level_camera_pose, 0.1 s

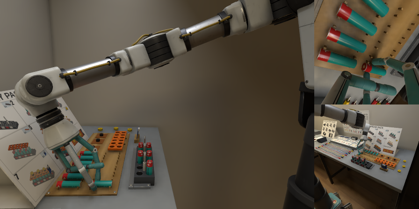R -172 335 436, 45 89 3, 89 -45 7, 49, tips 0 53 154, 18 10 200, -17 10 200. Base. Camera 351, 1 21 98, 100 -5 0
R457584359545589503589455507049t500500500i500500500m500500500 B500500500

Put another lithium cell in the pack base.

R457584359545589503589455507048i498499500m503498500
